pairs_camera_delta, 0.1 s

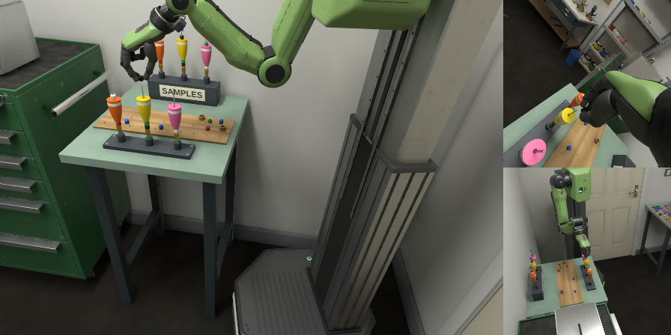R -287 -240 864, -12 74 66, -98 0 -19, 8, tips 15 36 123, 24 59 125, 6 59 125, -10 41 61. Base. Camera 548, 7 -81 -59

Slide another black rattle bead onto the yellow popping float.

position x=+1 y=+8 z=-6 rotation rx=-0.3 ry=-1.2 rz=-0.6 grip=-3 thumb thumb_x=+0 thumb_y=+1 thumb_z=+0 index index_x=+0 index_y=+0 index_z=-1 middle middle_x=+0 middle_y=-2 middle_z=-1 ring ring_x=+0 ring_y=+0 ring_z=+0 | base forward=+0 left=+0 turn_left=+0.0
